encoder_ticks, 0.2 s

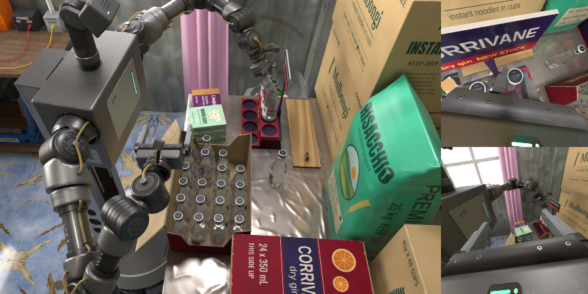R joints 45 55 -4 140 -44 37 -82, 328 -158 552, -11 99 -7, 99 12 11, 110. L joints 98 69 -102 110 -46 -12 -74, 590 401 285, 60 -22 -77, -35 -94 0, 29. Torso joints 800. Base. Camera 585 -768 1279, -11 62 -78, 98 20 1
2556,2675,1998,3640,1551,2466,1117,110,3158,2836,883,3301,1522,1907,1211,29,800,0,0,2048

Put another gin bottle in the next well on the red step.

2554,2676,2000,3641,1553,2467,1118,110,3148,2837,882,3299,1533,1908,1199,0,801,0,0,2048
